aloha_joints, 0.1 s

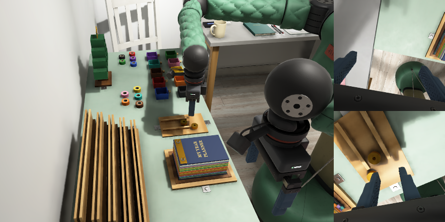R joints 91 31 -91 107 -90 89 -84, 720 -8 53, 0 0 -100, -34 -94 0, 34. L joints 112 65 -96 99 -79 102 -150, 745 478 256, -1 0 -100, -8 -100 0, 110. Torso joints 527. Camera 1006 752 684, -19 -76 -62, -97 24 1
[1.949, 1.141, -1.674, 1.727, -1.379, 1.781, -2.623, 1.00, 1.580, 0.535, -1.583, 1.862, -1.570, 1.557, -1.472, 0.31, 0.527]

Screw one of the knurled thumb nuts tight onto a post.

[1.949, 1.141, -1.674, 1.727, -1.379, 1.781, -2.623, 1.00, 1.576, 0.514, -1.585, 1.853, -1.574, 1.555, -1.460, 0.31, 0.527]
